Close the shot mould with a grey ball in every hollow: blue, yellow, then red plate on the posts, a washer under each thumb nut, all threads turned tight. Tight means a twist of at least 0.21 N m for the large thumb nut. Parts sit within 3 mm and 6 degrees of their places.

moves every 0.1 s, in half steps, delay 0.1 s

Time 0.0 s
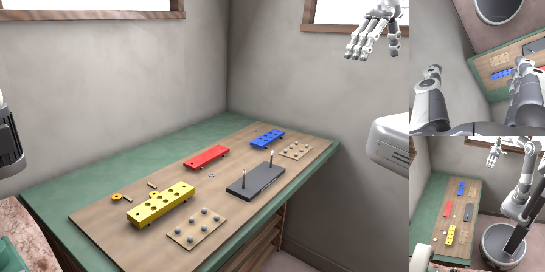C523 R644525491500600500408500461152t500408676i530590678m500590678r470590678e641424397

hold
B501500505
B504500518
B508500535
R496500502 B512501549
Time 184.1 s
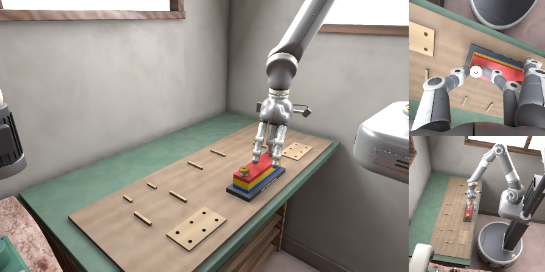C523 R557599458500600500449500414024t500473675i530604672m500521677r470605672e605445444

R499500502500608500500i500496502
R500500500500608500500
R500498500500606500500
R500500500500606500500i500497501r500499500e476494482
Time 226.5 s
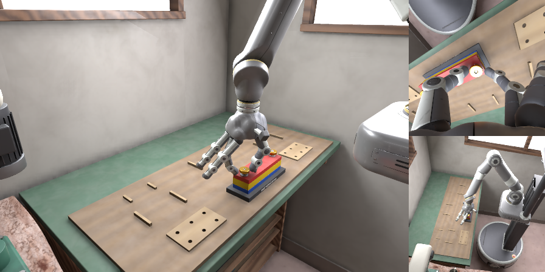C523 R529599427500600500412500452034t500470676i530624657m500528678r470625657e576443427

R500500500500396500500
R501500498500396500500
R501500498500396500500
R503500500500396500500
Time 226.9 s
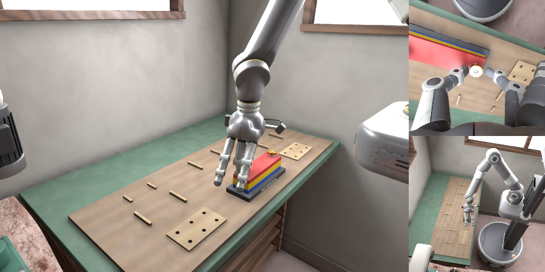C523 R529599427500600500475500403034t500470676i530624657m500528678r470625657e580446434

R502500501500404500500t500506500m500495500
R502500501500418500500
R501500498500444500500t500506500m500495500
Rt500500499m500494500
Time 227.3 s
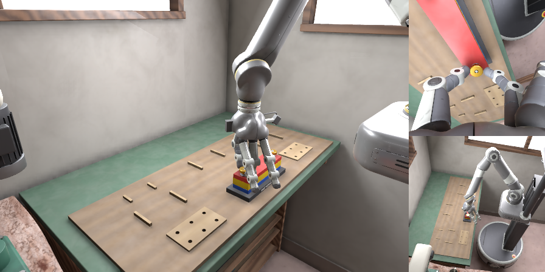C523 R529599427500600500536500407028t500473676i530624657m500524678r470625657e583447438

R500500497500496500500m500494500
Rt500504499m500497499
Rt500510498i500496503m500492497r500497502
R499500502500520500500t500514496i500493506m500486494r500493506
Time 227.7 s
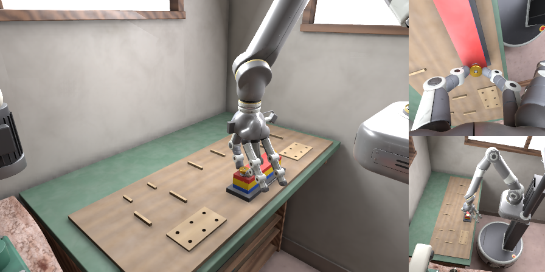C523 R530599427500600500546500411025t500473676i530624657m500521678r470625657e583448439

R498500499500556500500t500515495i500492506m500483493r500493506
R498500499500584500500i500492506r500492506
R498500499500598500500t500513496i500492506r500492506
R498500499500604500500i500492505r500492506
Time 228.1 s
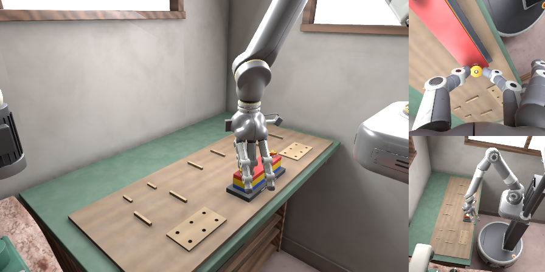C523 R529599427500600500501500400022t500475676i530615665m500521678r470615664e580446434

R498500499500606500500i500492505r500492505
R498500499500606500500i500492505r500492505
R499500502500606500500i500492505r500492505e486492476
R499500502500606500500i500492505r500492505
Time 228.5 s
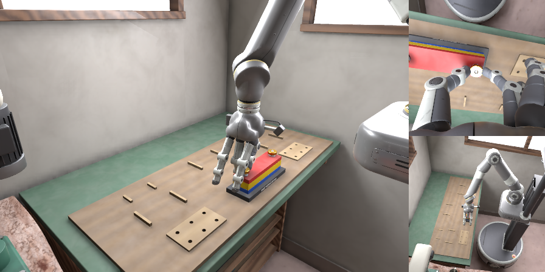C523 R529599427500600500435500424022t500475676i530606670m500520678r470607670e577444429

R499500502500606500500i500492504
R499498502500606500500
R499498502500606500500
R500500500500604500500i500497501
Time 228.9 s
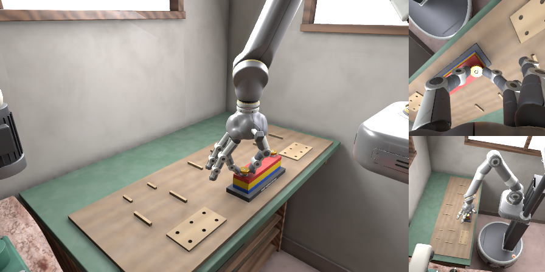C523 R529599427500600500400500496022t500475676i530597675m500521678r470600675e574442422

R500500500502604501500
R500500500502606501500
R500498500500606500500
R502500501500604500500
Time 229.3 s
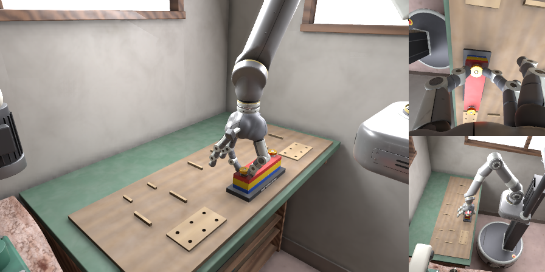C523 R529599427500600500428500570022t500475676i530594676m500521678r470599675e570441415

R502500501500604500500
R502498501500606500500
R502500501500606500500
R500500500502604501500
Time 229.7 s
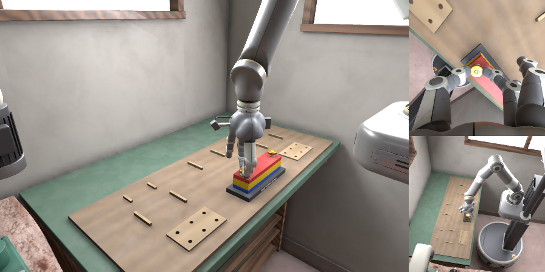C523 R529599428500600500502500600022t500475676i530594676m500521678r470599675e566441408

R501500498502604501500
R501500498500606500500
R501500498500606500500e484504469
R501500498500604500500
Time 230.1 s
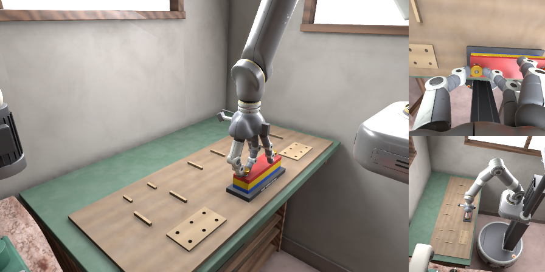C523 R530600427500600500574500567022t500475676i530594676m500521678r470599675e562441401

R501498498500604500500
R501498498500596500500t500506498m500491497
R501500498500580500500t500501500m500499500
R501500498500554500500t500498500m500501500
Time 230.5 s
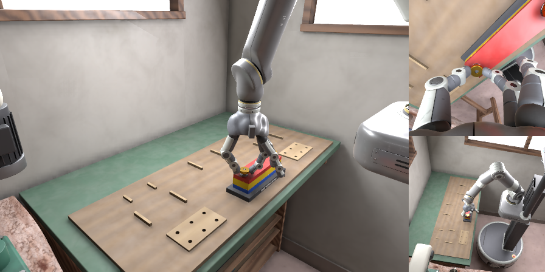C523 R530600427499600500599501487023t500475676i530594676m500522678r470599675e558443392

R500500500501524498500t500497500m500503500
Rt500496500m500504500
Rt500496500i500509496m500505500r500507496
Ri500517491r500514491
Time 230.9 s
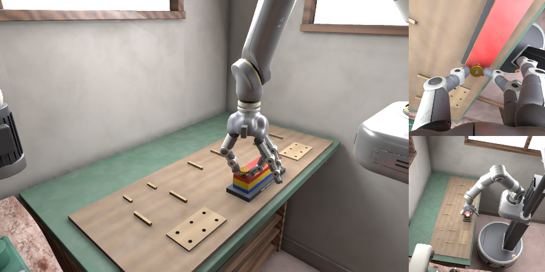C523 R530600427500600500595500470030t500472676i530594676m500525678r470599675e557443390

Ri500517491r500514491
R500498500500480500500i500516489r500514490
R500498500500444500500i500514489r500513490
R502500501500416500500i500511491r500510492
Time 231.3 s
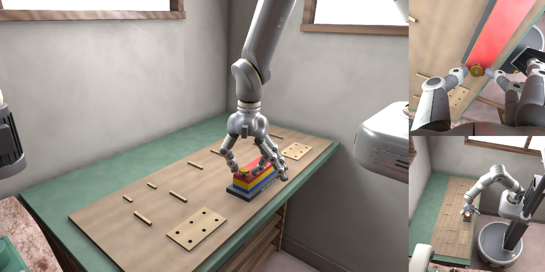C523 R530599427500600500597500476035t500469676i530613667m500528678r470614666e557443390

R500500503500402500500i500508494
R502500501498396499500r500503497
R500500500498396499500
R499500502499396502500e523496545
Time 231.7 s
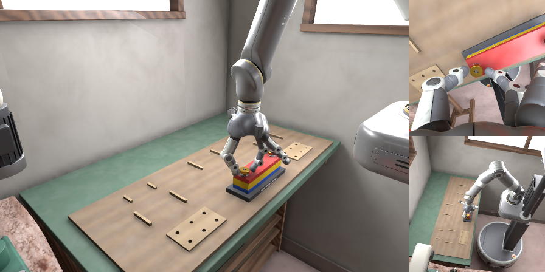C523 R530599427500600500589499546036t500469676i530625657m500528678r470623658e561441397

R499500502499394502500
R499498502500394500500
R497500500500396500500
R498500499500396500500
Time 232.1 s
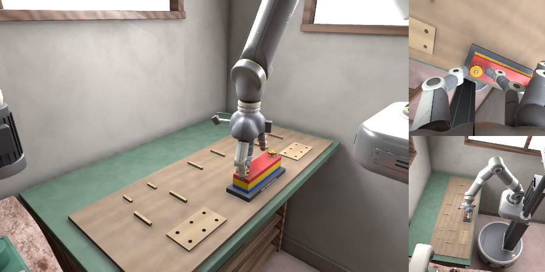C523 R529599428500600500527500596036t500469676i530625657m500528678r470624657e565441405

R500500500498396499500
R500500500498396499500
R500500500500396500500
R500500500500396500500
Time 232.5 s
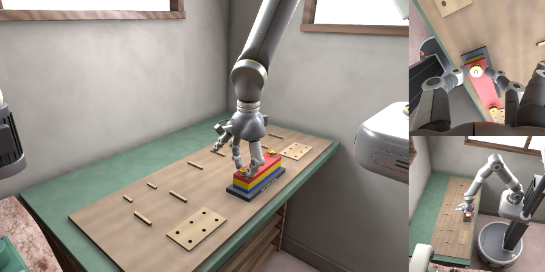C523 R529599427500600500449500586036t500469676i530625657m500528678r470624657e568441412

R501500498500396500500
R500500500500396500500
R498500499498396499500e521508541
R498500499498396499500
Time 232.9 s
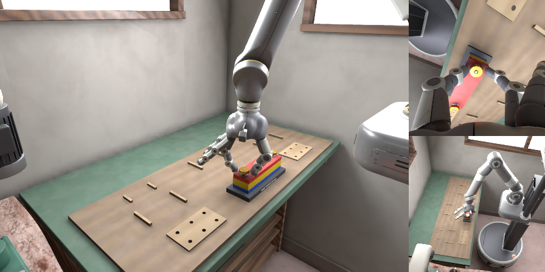C523 R529599427500600501402500521036t500469676i530625657m500528678r470624657e572442419

R500500500500396500500
R501500498500396500500
R501500498500394500500
R503500500500394500500
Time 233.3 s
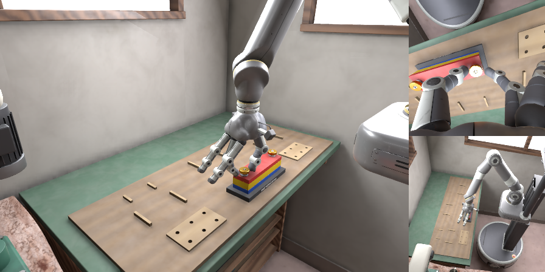C523 R529599427500600500424500436036t500469676i530625657m500528678r470624657e577444429

R503500500500396500500
R501500498500396500500
R501500498500396500500
R500500500500404500500t500506500m500494500
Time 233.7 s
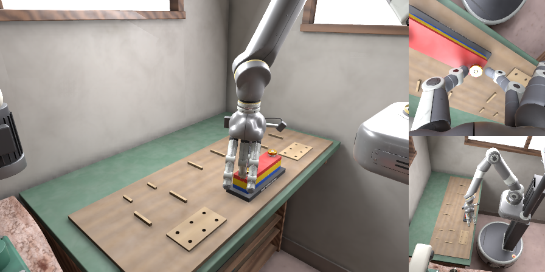C523 R529599427500600500484500401036t500469676i530625657m500528678r470624657e581446434

R502500501500420500500
R500500500500446500500t500506500m500494500
R500500500500476500500t500501499m500494499
Rm500498499
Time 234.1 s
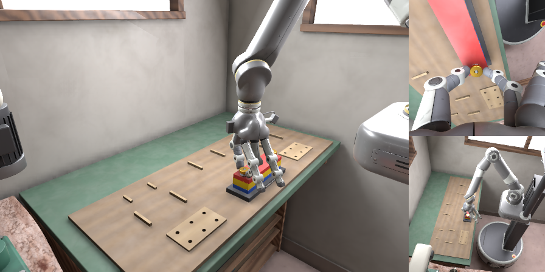C523 R530599427500600500544500410027t500473677i530625657m500523678r470624657e583448439

R501500498t500506498i500499501m500493498r500499502
Rt500511497i500495504m500487496r500494505
R500500500500520500500t500515496i500491507m500482494r500493506
R500500500500556500500i500492506r500489509
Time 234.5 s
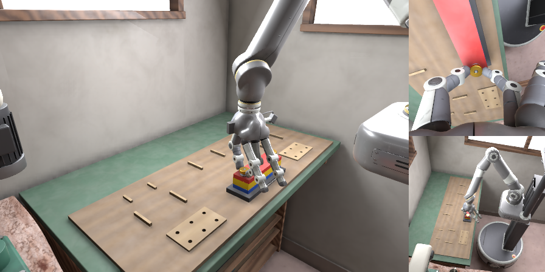C523 R529599427500600500546500411024t500474676i530623659m500521678r470624658e583448439

R498500499500584500500i500492506r500493505
R498500499500598500500t500512496i500492505m500483493r500495503e485490480
R498500499500604500500i500492505
R498500499500606500500i500492505r500501499
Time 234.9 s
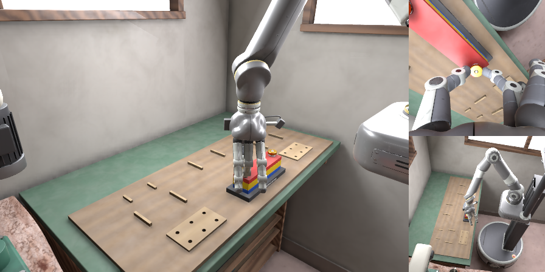C523 R529600427500600500491500400022t500475676i530612666m500521678r470607671e581446435

R498500499500606500500i500492505
R500500500500606500500i500492505
R500500500500606500500i500492504
R500500500500606500500t500513496i500493503r500505497
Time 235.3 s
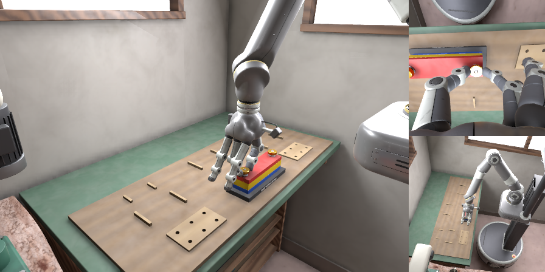C523 R529600427500600500415500447022t500475676i530602673m500521678r470603673e576443426

R500498500500604500500
R499498502500604500500i500497502m500483494
R499500502500606500500
R500500500500606500500
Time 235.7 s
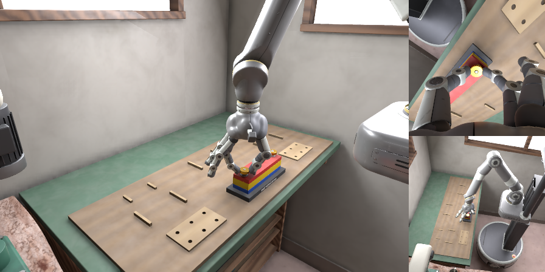C523 R529600427500600500403500526022t500475676i530596676m500521678r470608671e572442419

R500500500502606501500
R500500500502604501500
R500498500500604500500
R500500500500606500500
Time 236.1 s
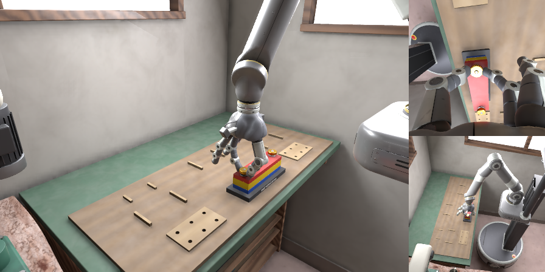C523 R529600427500600500444500583022t500475676i530595677m500521678r470608670e569441414

R500500500500606500500
R502498501502604501500
R502500501502604501500
R500500500500604500500
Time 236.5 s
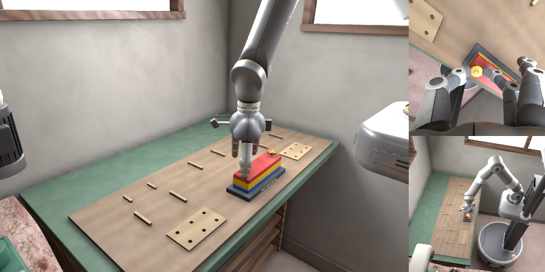C523 R529600427500600500532500595022t500475676i530595677m500521678r470608670e564441405

R500500500500606500500
R502500501500606500500e486502470
R501500498500604500500
R501500498500604500500
